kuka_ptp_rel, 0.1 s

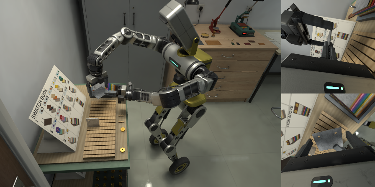R joints 112 10 -122 55 -56 82 -76, 569 -103 163, -1 0 -100, -93 -37 1, 110. L joints 97 13 -127 106 -23 -64 40, 533 -72 152, 84 -55 0, 0 0 -100, 2. Torso joints 393. Base. Camera 801 786 915, -39 -65 -65, -88 47 5

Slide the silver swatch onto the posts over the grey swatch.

R: PTP_REL {A1 0.03, A2 0.07, A3 0.01, A4 0.00, A5 0.00, A6 0.04, A7 -0.06}
L: GRIP(0.0)
